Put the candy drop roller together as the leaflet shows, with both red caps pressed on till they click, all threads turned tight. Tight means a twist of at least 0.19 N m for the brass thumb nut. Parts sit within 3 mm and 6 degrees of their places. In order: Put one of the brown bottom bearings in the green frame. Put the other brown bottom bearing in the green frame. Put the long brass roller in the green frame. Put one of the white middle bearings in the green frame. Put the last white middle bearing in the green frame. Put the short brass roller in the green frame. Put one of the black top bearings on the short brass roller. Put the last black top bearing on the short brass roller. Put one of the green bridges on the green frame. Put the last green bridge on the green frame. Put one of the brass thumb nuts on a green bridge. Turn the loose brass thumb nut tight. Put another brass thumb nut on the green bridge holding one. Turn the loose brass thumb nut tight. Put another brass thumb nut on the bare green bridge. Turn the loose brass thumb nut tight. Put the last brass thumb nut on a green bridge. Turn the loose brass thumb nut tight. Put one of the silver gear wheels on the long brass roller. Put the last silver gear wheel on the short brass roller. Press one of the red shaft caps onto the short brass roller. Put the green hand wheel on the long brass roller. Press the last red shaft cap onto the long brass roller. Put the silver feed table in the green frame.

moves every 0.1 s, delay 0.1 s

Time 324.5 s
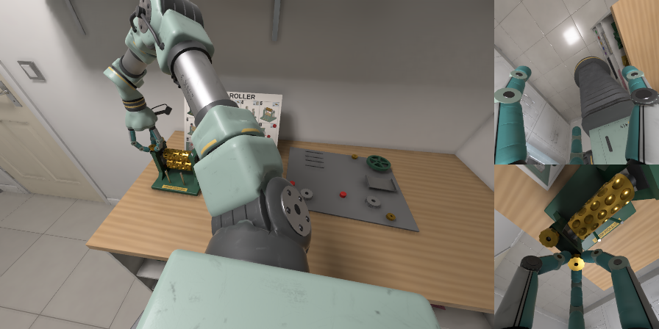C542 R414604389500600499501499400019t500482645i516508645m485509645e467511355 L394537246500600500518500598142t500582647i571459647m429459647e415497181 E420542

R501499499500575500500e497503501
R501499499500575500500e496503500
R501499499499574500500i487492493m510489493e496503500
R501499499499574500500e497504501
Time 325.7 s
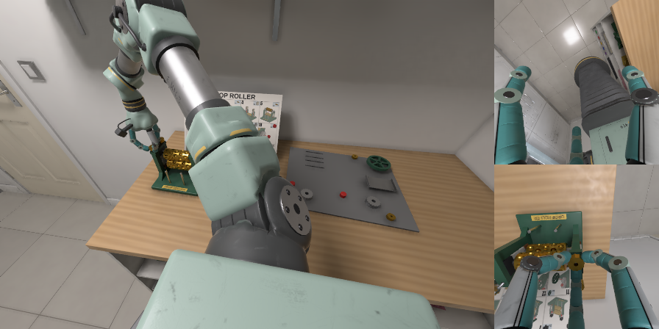C542 R414604389500600500430500572020t500482645i515508645m484508645e462508350 L394537246500600500518500598142t500582647i571459647m429459647e416497181 E420542

hold
hold
R502499498500499500500t500509496i491493495m509492495
R502499498500498500500t500503499i497498499m503497499
R502499498500497500500t500499500i501500500m499500500
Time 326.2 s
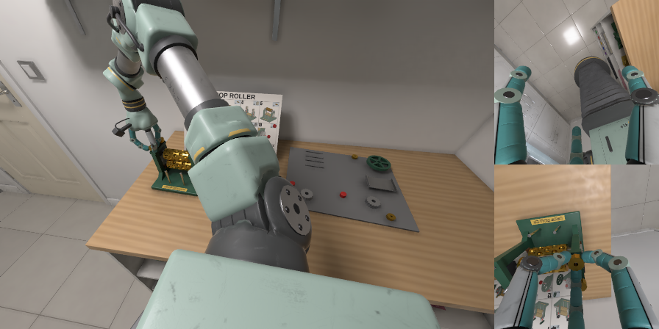C542 R414604389499600500434500575020t500482645i515508645m484508645e461508349 L394537245500600500518500598142t500582647i571459647m429459647e416497180 E420542

R502499498500493500500t500498500i502501500m498501500
R501499498500473500500t500497500i502501500m498501500
R501498498500450501500
R501498499500431501500t500499500
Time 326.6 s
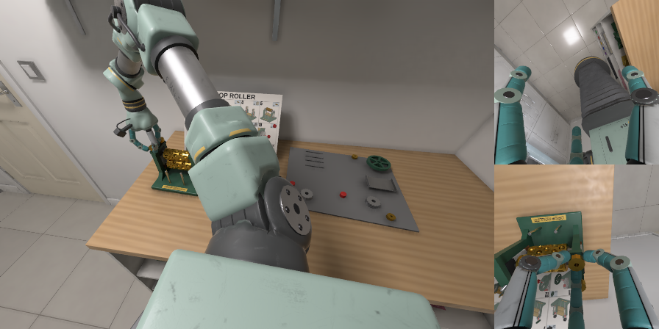C542 R414604389500600499427500569025t500480645i517510646m482510646e461508350 L394537245500600500518500598142t500582647i571459647m429459647e416497180 E420542

R501497499500423501500
R501497499501421501500t500499500i502501500m499501500
R501497499501421501500m499501500
R501498499501420501500t500498501
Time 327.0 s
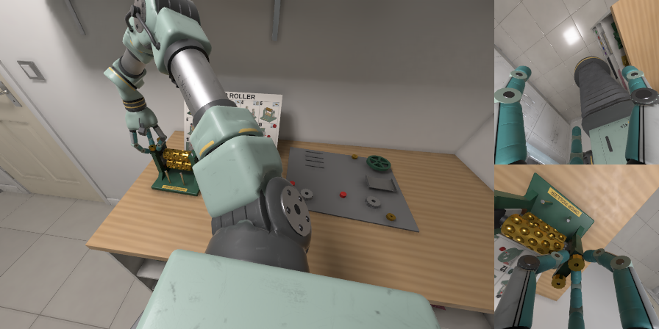C542 R414604389499600499400499497027t500478645i518510646m481510646e466511354 L394537245500600500518500598142t500582647i571459647m429459647e415497180 E420542

R501498498501420500500t500498501i502501501m498502501
R501498498500420500500
R501497499500420500500
R502498499500420500500
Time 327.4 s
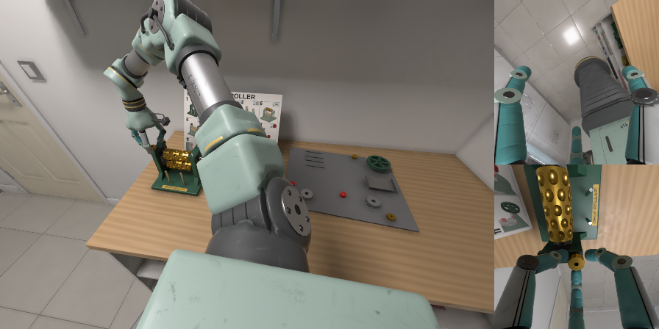C542 R414604389499600499440499420031t500476646i520512646m479512646e470513358 L394537245500600500518500598142t500582647i571459647m429459647e415497180 E420542

R501497499500420501500
R502498498501420501500
R501498498500420501500
R501498498501420501500e504511507
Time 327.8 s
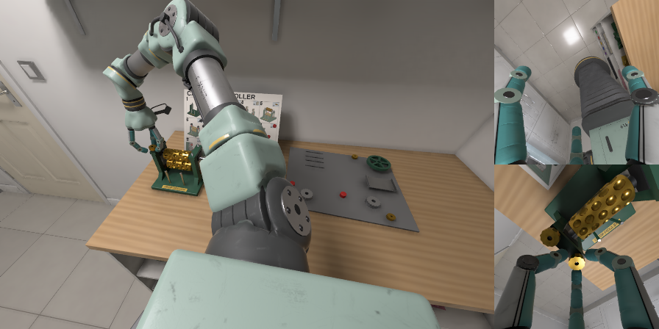C542 R414604389500600499524499403032t500476646i521512647m479512647e473516360 L394537245500600500518500598142t500582647i571459647m429459647e415497180 E420542

R501498498500420501500
R501497498500420501500
R502498499500420500500
R501497499501420501500
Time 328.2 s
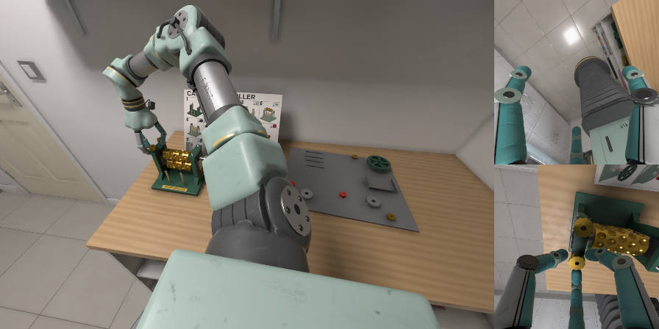C542 R414604389500600499590499457032t500476646i521512647m479512647e475519362 L394537245500600500518500598142t500582647i571459647m429459647e415497180 E420542

R502498499501420501500
R501497498500420501500
R501497498500420501500
R501497498500420500500
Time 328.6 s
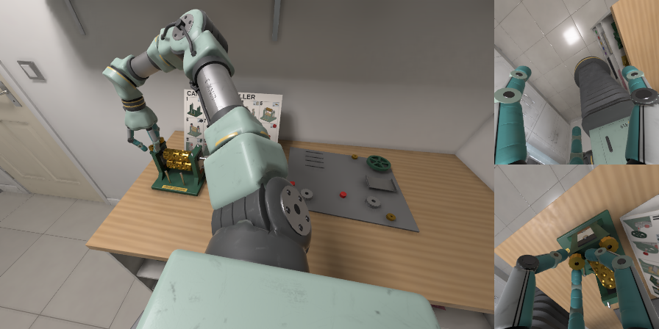C542 R414604389500600499590500543032t500476646i521512647m479512647e477520364 L394537245500600500518500598142t500582647i571459647m429459647e415497180 E420542

R501498498501420501500
R502498499501420501500e501508504
R502498499500424501500t500504500i496498500m504498500
R502498499500445500500t500511500i491495500m510494500
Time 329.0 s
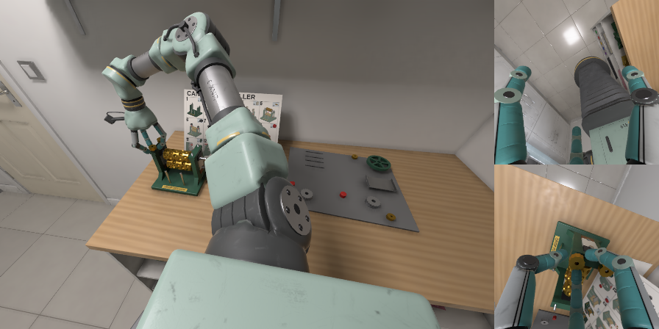C542 R414603389500600500524500597032t500476646i521512647m479512647e478521364 L394537245500600500518500598142t500582647i571459647m429459647e415497180 E420542

R501498498t500504499i494497498m506497498
R501498498500491500500t500501500i499500500m502499500
R501498499500504500500t500505498i494496497m507497497
R501498499500527500500t500512495i487491493m515492493
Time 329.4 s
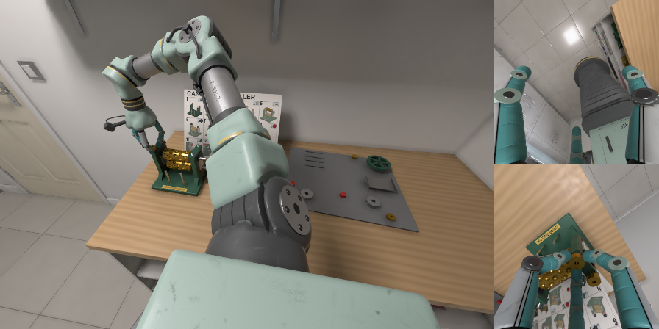C542 R414603389500600499476500597023t500481647i516510647m483509647e478523365 L394537245500600500518500598142t500582647i571459647m429459647e415497180 E420542

R501498499500550500500t500513494i485490492m517491491
R501498498500569500500m515491492
R501498498500577500500i484494492m514490492e494498497
R501498498500580499500t500513494i482493491m516489490
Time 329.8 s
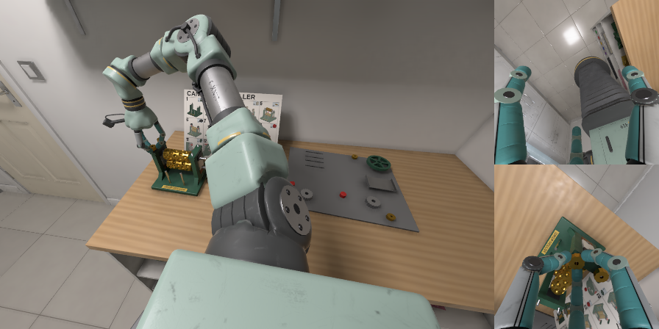C542 R414604389500600499518501598019t500483646i516507646m485510647e477522365 L394537245500600500518500598142t500582647i571459647m429459647e415497180 E420542

R501498498500580499500t500515493i480492489m518487489
R501497498500581499500t500516492i479491488m520487487
R502497498500580500500e494497497
R502497498500580500500m520486487
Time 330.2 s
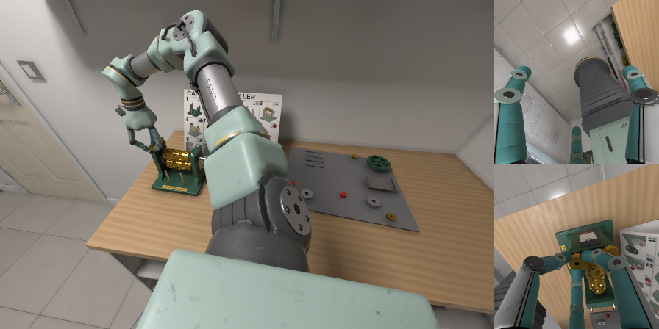C542 R414604389500600499587500548019t500483646i516508646m485509647e476520363 L394537245500600500518500598142t500582647i571459647m429459647e415497180 E420542

R502498498500580500500
R501497498500580499500
R501497498500581499500e491499496
R501497498500581499500
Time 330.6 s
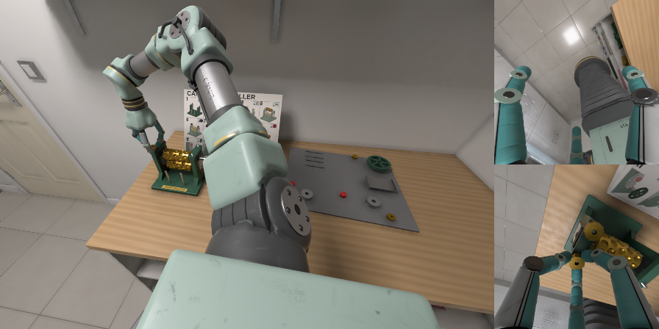C542 R414604389500600499593500463019t500483646i516508646m485509646e475518362 L394537245500600500518500598142t500582647i571459647m429459647e415497180 E420542

R501498498500581500500
R501497498500580500500
R501497498500580500500
R501497498500580499500i478492488m519486487
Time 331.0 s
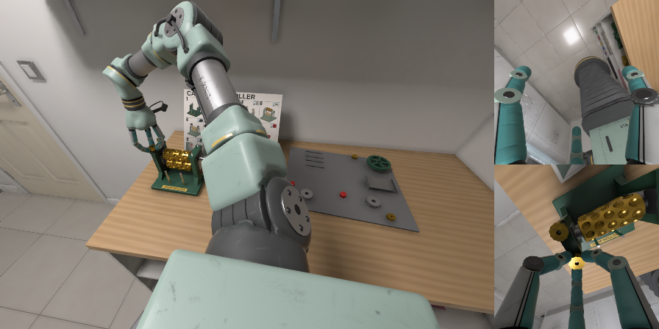C542 R414604389500600499529499404019t500483646i516508646m485509647e474517361 L394537245500600500518500598142t500582647i571459647m429459647e415497180 E420542

R501497498500580499500
R501497498500580500500
R500497498500580500500
R500497498500580500500
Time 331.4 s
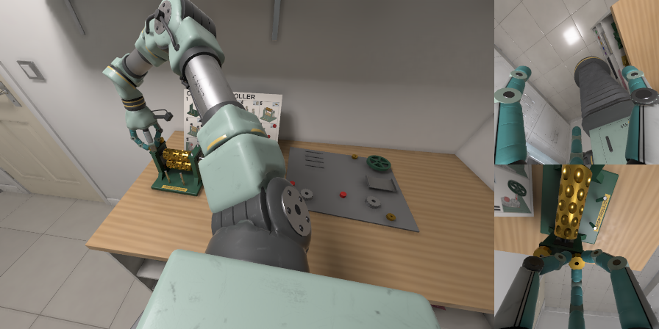C542 R414604389500600499444499417019t500483646i515508646m485509646e471514358 L394537245500600500518500598142t500582647i571459647m429459647e415497180 E420542

R500498498500580500500
R500497499500580500500
R500497499500580500500e483495488
R501497499500580500500
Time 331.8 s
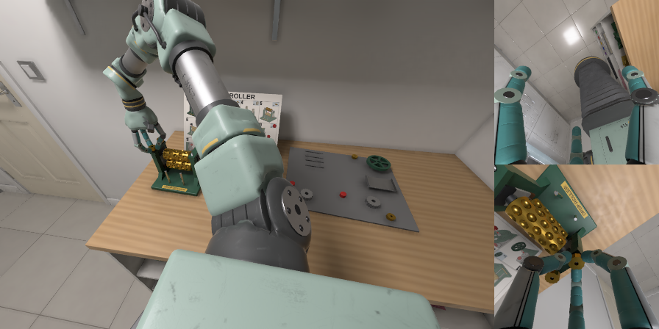C542 R414604389499600499400499491019t500483646i515508646m484508647e467510354 L394537245500600500518500598142t500582647i571459647m429459647e415497180 E420542

R501497499500576500500
R501497499500556500500
Ri480492489m520487487
R501497499500512500500
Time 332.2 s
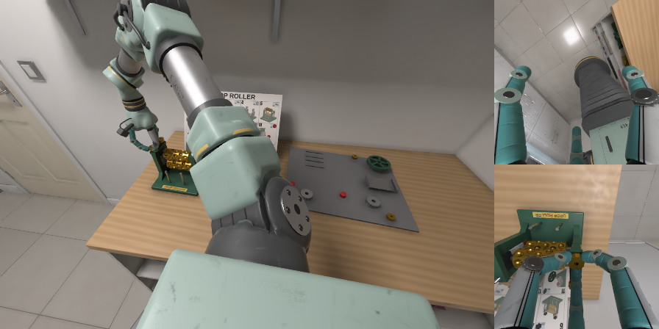C542 R414604389499600499426500568019t500483646i515508646m484508647e462508350 L394537245500600500518500598142t500582647i571459647m429459647e415497180 E420542

hold
hold
hold
R501497499500499500500t500508496i489496495m511493494
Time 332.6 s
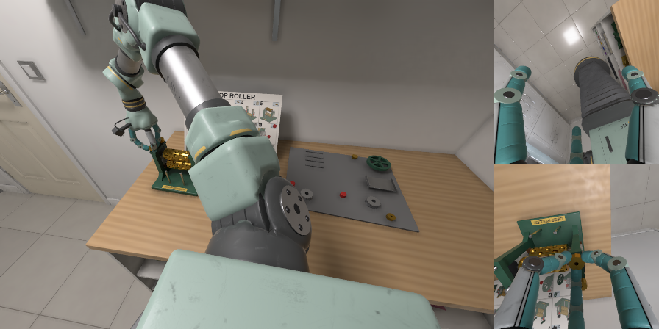C542 R414604389499600499434500575019t500483646i515508646m484508647e462508349 L394537245500600500518500598142t500582647i571459647m429459647e415497180 E420542

R501497499500498500500t500501500i499500500m501500500
R501497499500497500500t500499500i501501500m499501500
R501498499500493500500t500498500i502501500m498501500
R502498499500473500500t500497499i503502499m497502499
R502499499500450500500t500496499i504503499m496503499
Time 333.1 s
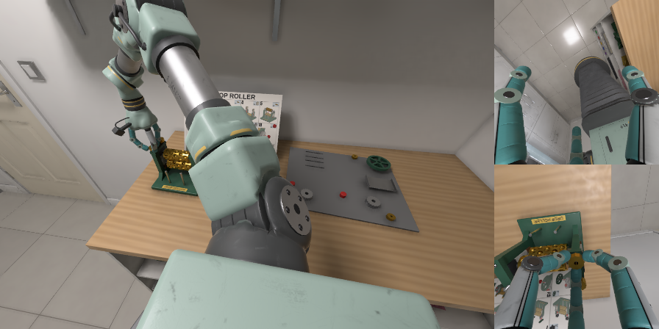C542 R414603389499600499430500572024t500480647i517509647m482509647e462508350 L394537245500600500518500598142t500582647i571459647m429459647e415497181 E420542

R502499498500431501500t500495500i504502500
R501498498500423501500t500497500m498502500
R501498498500421501500
R501498498501420501500
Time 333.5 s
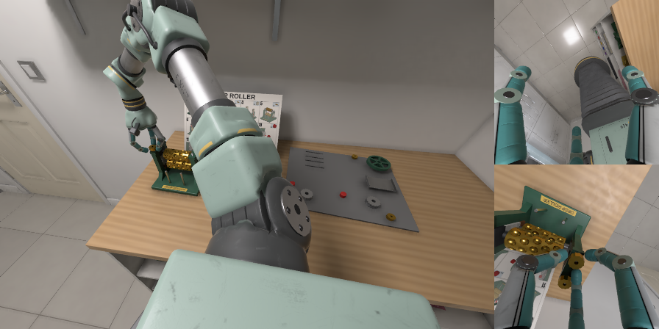C542 R414604389499600499402499519032t500475646i520511646m479512646e466510353 L394537246500600500518500598142t500582647i571459647m429459647e415497180 E420542

R501498498501420501500i501501500
R501498498501420501500
R501498499501420500500
R501498499500420500500
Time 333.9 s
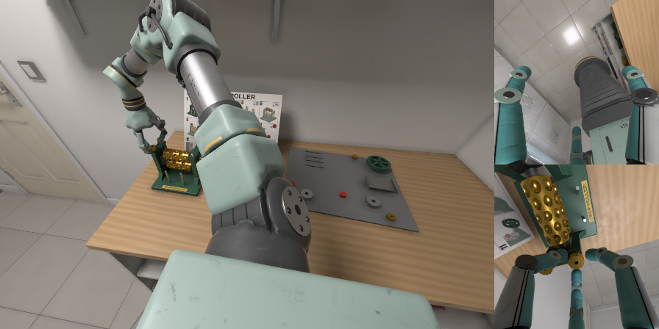C542 R414604389499600499423499436033t500475646i521512646m479512646e470513357 L394537245500600500518500598142t500582647i571459647m429459647e415497180 E420542

R502499499500420500500
R502499498500420501500
R502499498500420501500
R501498498501420501500
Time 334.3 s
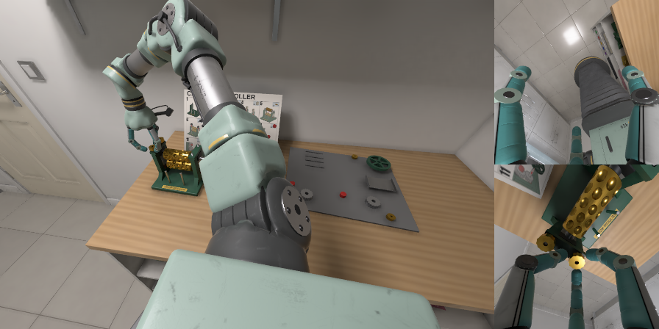C542 R414604389500600499501499400034t500475646i522512646m479512646e473516360 L394537245500600500518500598142t500582647i571459647m429459647e415497180 E420542

R501498498501420501500
R501498499501420501500
R501498499500420500500
R501498499500420500500
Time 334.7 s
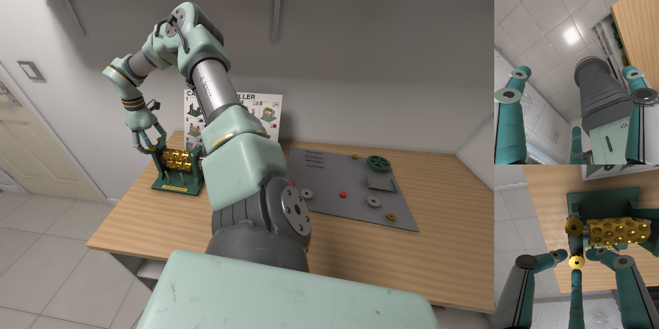C542 R414604389500600499579500438034t500475646i522512646m479512646e475518362 L394537245500600500518500598142t500582647i571459647m429459647e415497180 E420542

R501498498500420500500e501511505
R501498498500420501500
R502498498500420501500
R502498499500420501500
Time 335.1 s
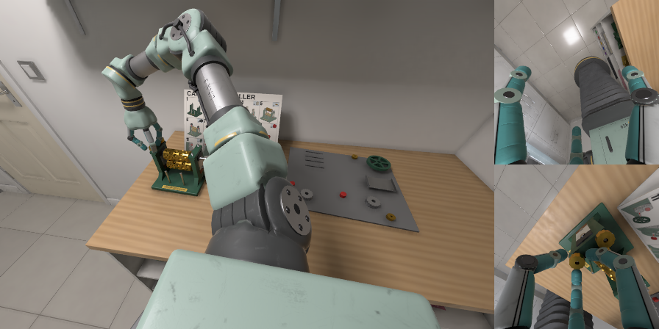C542 R414604389500600499598500522034t500475646i522512646m479512646e476520363 L394537245500600500518500598142t500582647i571459647m429459647e415497180 E420542

R502498498501420501500
R501498498501420501500
R501498498500420501500
R501498499500424500500t500503500i497498500m503498500
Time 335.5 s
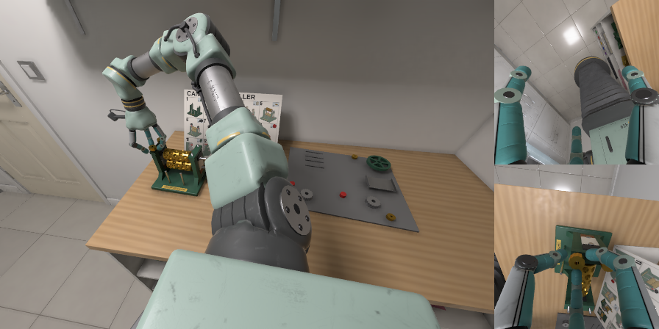C542 R414604389500600500545500589034t500475646i522512646m479512646e477522364 L394537245500600500518500598142t500582647i571459647m429459647e415497180 E420542

R501499499500445500500t500511500i490495500m510495500
Ri490495500m510494500
R501498498500491500500t500501500i497499499m503499499
R501498498500504500500t500505496i493495495m509495494
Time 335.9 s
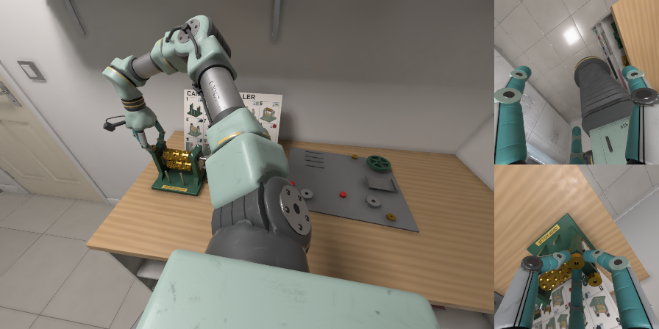C542 R414604389500600500477500597021t500482647i515510647m483509648e478522365 L394537245500600500518500598142t500582647i571459647m429459647e415497180 E420542

R501499499500527500500t500511493i486491490m516491489
R501498499500550500500t500509495i488492493m513493492e496501499
R501497498500569500500i489494494m512494494
R501497498500577500500t500509496i488494494m513494494
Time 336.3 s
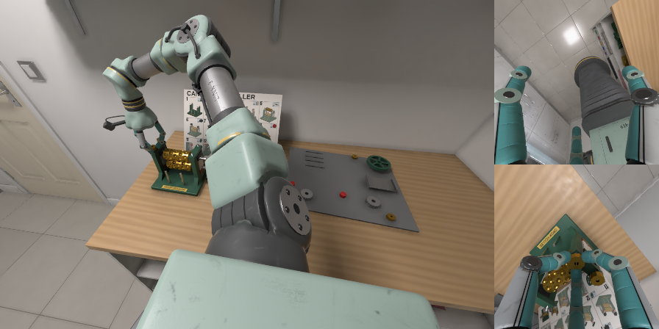C542 R414604389500600499498501600020t500482645i515508645m485508645e477522365 L394537245500600500518500598142t500582647i571459647m429459647e415497180 E420542

R501497498500580500500t500511495i486493492m514492492
R501497498500580499500t500512494i484491491m516491491
R501497498500580499500t500513494i483491490m517490490e493498496
R501497499500580499500
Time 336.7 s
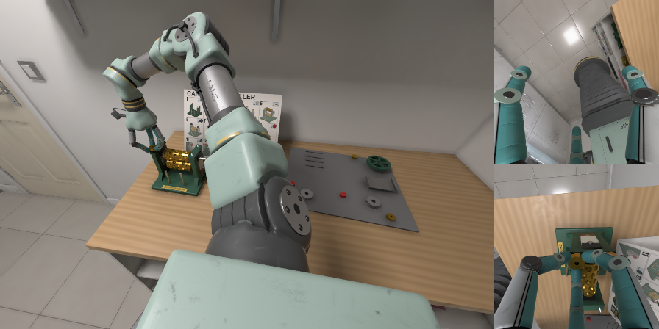C542 R414604389500600499575501566019t500482645i515509645m485509645e477521364 L394537245500600500518500598142t500582647i571459647m429459647e415497180 E420542

R501497499500581500500
R501497499500581500500
R501497499500580500500
R501497498500580499500
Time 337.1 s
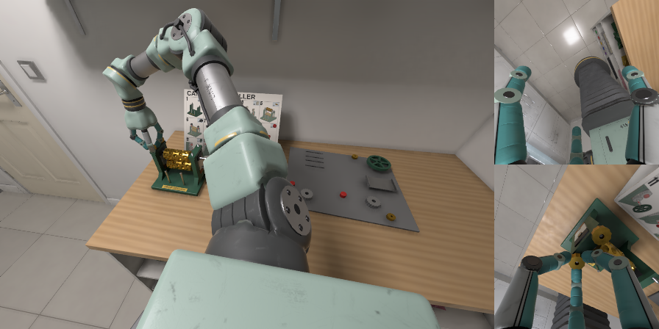C542 R414604389500600499599500484019t500482645i515509645m485509645e476519363 L394537245500600500518500598142t500582647i571459647m429459647e416497180 E420542

R501497498500580499500e491496495
R501497498500580499500
R501497498500580499500
R502497498500580499500
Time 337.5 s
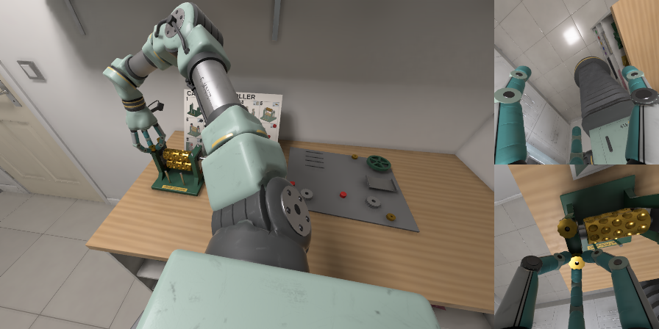C542 R414604389500600499550499413019t500482645i516508645m485509645e474517361 L394537245500600500518500598142t500582647i571459647m429459647e415497180 E420542

R502497498500581499500
R502497498500581500500
R501497498500580500500
R501497498500580500500
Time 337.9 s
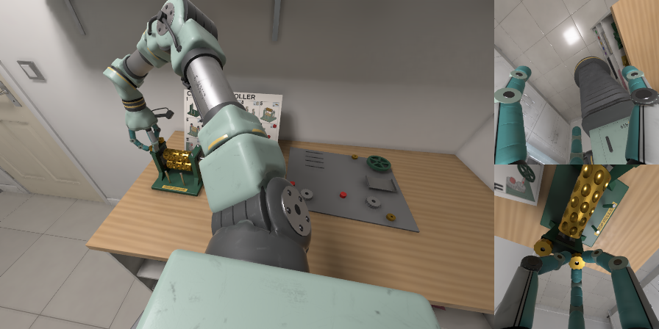C542 R414604389500600499464499407019t500482645i516508645m485508645e472515359 L394537245500600500518500598142t500582647i571459647m429459647e415497180 E420542

R501497498500580500500e486495491
R501497498500580500500
R501497498500580500500
R501497498500580500500
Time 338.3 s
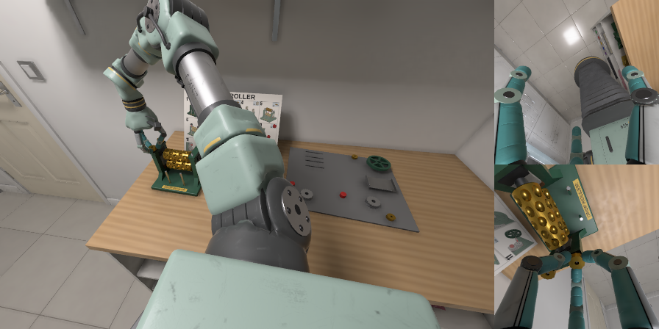C542 R414604389499600499405499469019t500482645i516508645m485508645e469512356 L394537245500600500518500598142t500582647i571459647m429459647e415497180 E420542

R501497498499580500500
R501497498499576500500
R501497498500556500500
hold
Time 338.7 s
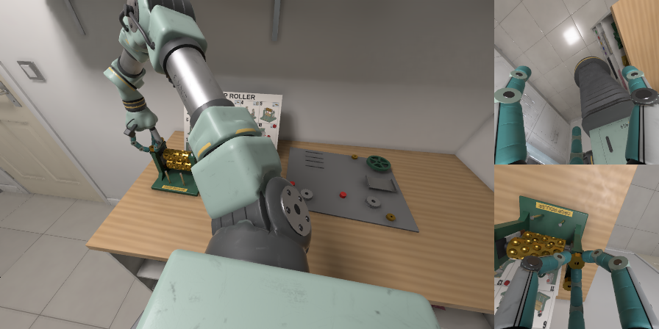C542 R414604389499600499416500554019t500482645i515508645m485508645e464509351 L394537245500600500518500598142t500582647i571459647m429459647e415497180 E420542

hold
R500496498500503500500
hold
hold
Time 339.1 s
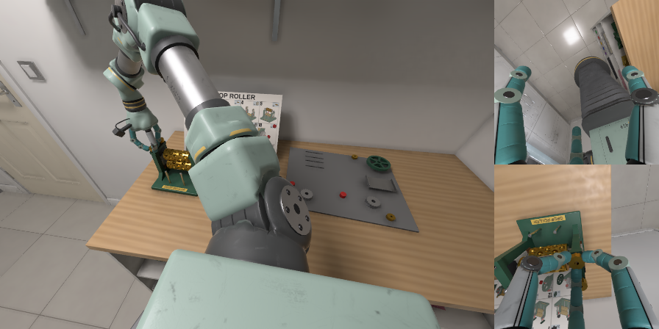C542 R414604389499600500434500575019t500482645i515508645m485508645e461508349 L394537245500600500518500598142t500582647i571459647m429459647e415497180 E420542

hold
R501497498500498500500t500507497i491495496m509495496
R501497498500497500500t500501500i499500500m501500500
R501497498500496500500t500499500i501501500m499501500
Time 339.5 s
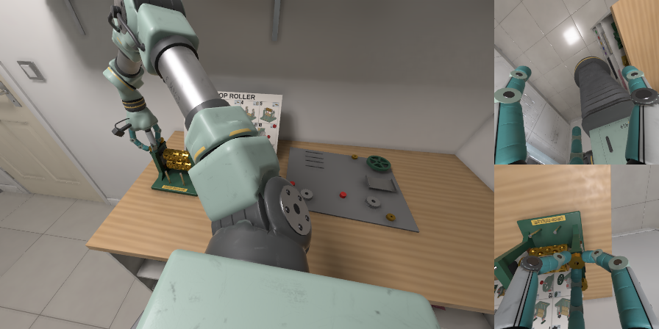C542 R414604389500600499434500575020t500482645i516509646m484508646e461508349 L394537245500600500518500598142t500582647i571459647m429459647e415497180 E420542

R501497498500492501500t500497500i502501500m498501500
R501498498500473501500i502501499
R501498499500450501500
R502499499501431500500m500501499
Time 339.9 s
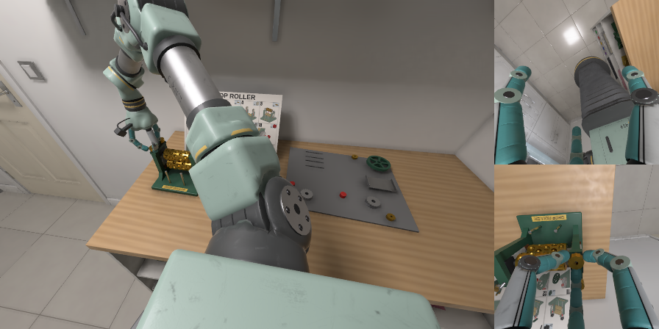C542 R414604389499600499423500564026t500479646i517510645m481510646e462508350 L394537245500600500518500598142t500582647i571459647m429459647e415497180 E420542

R502498499501423500500
R502499499501421500500t500499500i502501501m499501500
R501498498500420500500t500498500m498501500
R501498498500420501500t500498501i502501501m498501501
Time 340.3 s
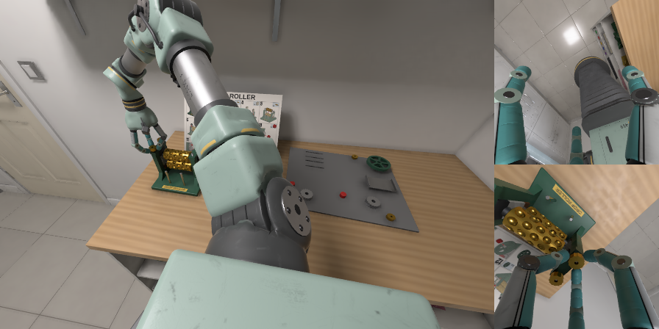C542 R414604389500600499401499486027t500478646i519511645m481510646e467510354 L394537245500600500518500598142t500582647i571459647m429459647e415497180 E420542

R501498499500420501500t500498501i502501501m498501501
R501498499500420501500
R501498499501420500500m499501500
R501498498501420500500
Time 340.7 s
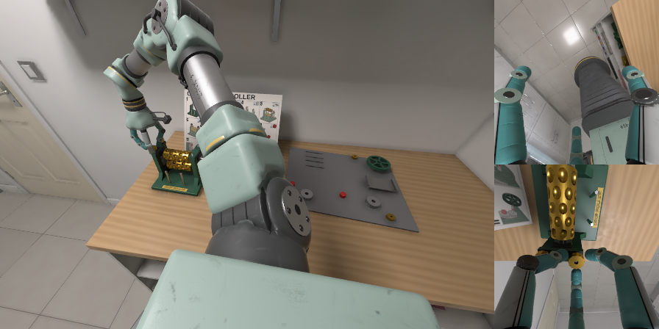C542 R414604389499600499448498414032t500476647i521512647m479511646e471514358 L394537245500600500518500598142t500582647i571459647m429459647e415497180 E420542

R501498498501420501500
R502499498500420501500
R502499499500420501500
R502498499500420500500
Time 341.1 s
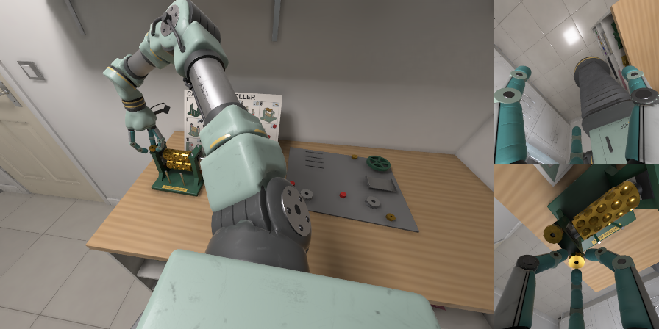C542 R414604389500600499534499406032t500476647i521512647m479512646e473516360 L394537245500600500518500598142t500582647i571459647m429459647e415497180 E420542

R501498499501420500500
R501498498501420501500e502511506
R501498498500420501500
R502498498500420501500
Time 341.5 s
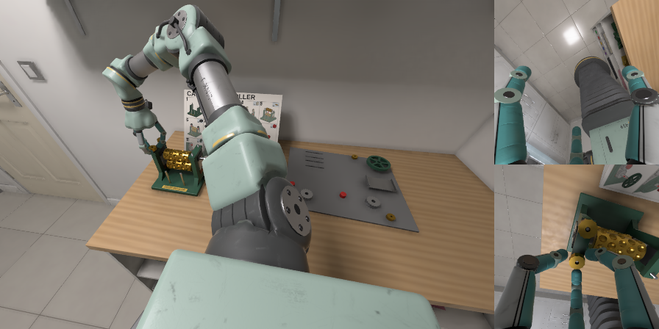C542 R414604389500600499597500478032t500476647i521512647m479512646e476519363 L394537245500600500518500598142t500582647i571459647m429459647e415497180 E420542

R501498499500420500500
R501498499500420501500
R501498498501420501500
R501498498500420501500
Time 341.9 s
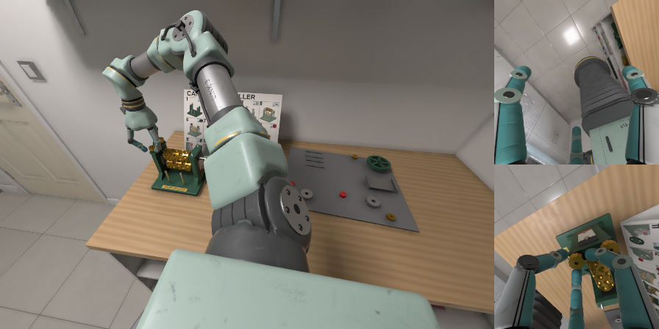C542 R414604389500600499585500552032t500476647i521512647m479512646e476521364 L394537245500600500518500598142t500582647i571459647m429459647e415497180 E420542

R501498498501420501500
R502498499500420500500
R501498499500424500500t500504500i496498500m503498500
R501498498500445500500t500511500i490495500m510494500e499507502
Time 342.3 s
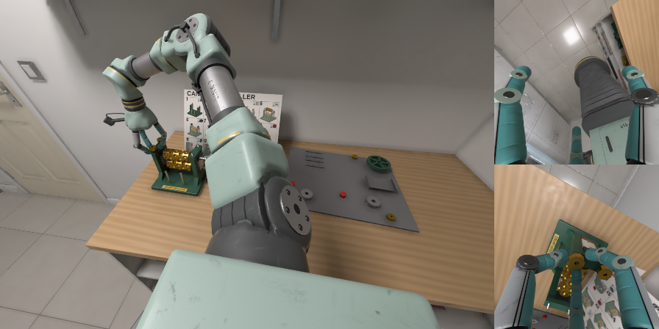C542 R414604389500600500513501599032t500476647i521512647m479512646e477522364 L394537245500600500518500598142t500582647i571459647m429459647e415497180 E420542

Rt500503499i498499499m501499499
R502499498500491500500t500507497i491495496m509495496
R502499499500504500500t500511494i486491491m515491491
R502498499500527500500t500511495m514492493
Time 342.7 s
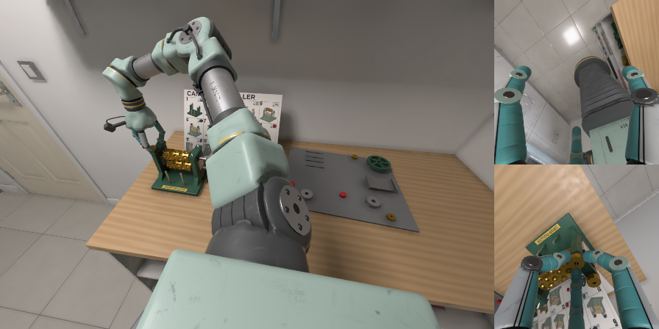C542 R414604389500600499477501597021t500482646i516510646m483509646e478523365 L394537245500600500518500598142t500582647i571459647m429459647e415497180 E420542

R501498498500550500500i487492493
R501498498500569500500
R501498498500577500500
R501497498500580500500t500511495i485491492m513491493
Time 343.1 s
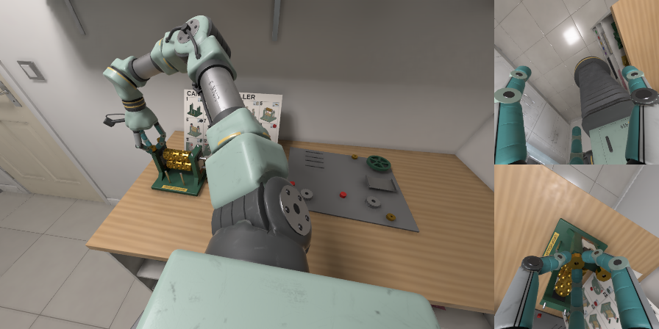C542 R414604389500600499529501596020t500483646i515509646m485510645e478522365 L394537245500600500518500598142t500582647i571459647m429459647e415497180 E420542

R501498498500580499500t500513494i483490491m515489492
R501498498500580499500t500514493i482489489m517488490e493498496
R501498498500580499500
R501498498500580499500m516488490
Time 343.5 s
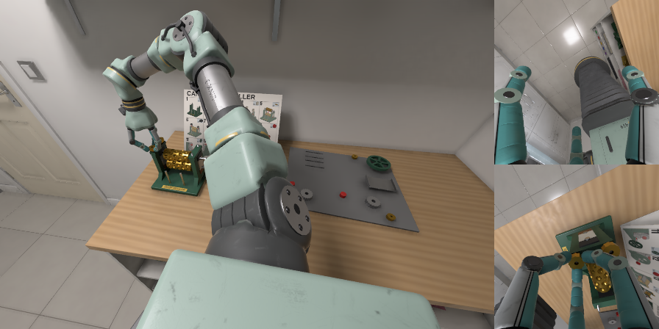C542 R414604389500600499592500538019t500483646i515509646m485510645e476520363 L394537245500600500518500598142t500582647i571459647m429459647e415497180 E420542

R501497498500580500500
R501498498500580500500
R501498498500581500500
R501498498500581499500e491497495
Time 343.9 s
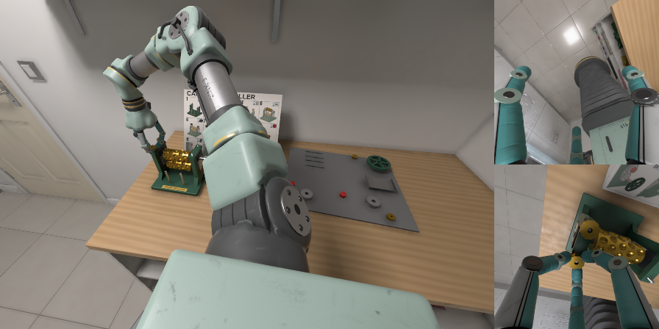C542 R414604389500600499582500443019t500483646i515509646m485510645e475518362 L394537245500600500518500598142t500582647i571459647m429459647e415497180 E420542

R501497498500581499500
R501498499500580499500
R501498499500580499500
R501498499500580500500
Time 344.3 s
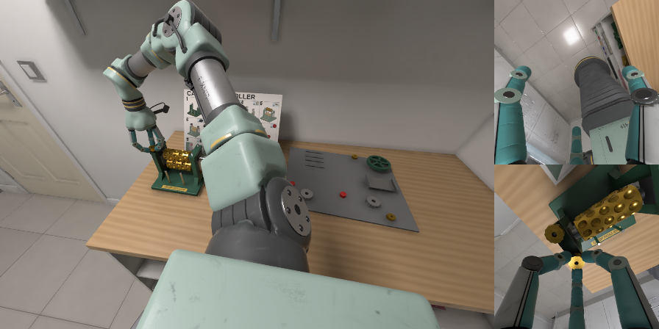C542 R414604389500600499518499402019t500483646i515508646m485509645e474517361 L394537245500600500518500598142t500582647i571459647m429459647e415497180 E420542

R501497499500580500500
R501497498500580500500i481490489m515487490
R501498498500580500500e488495492
R501498498500580500500
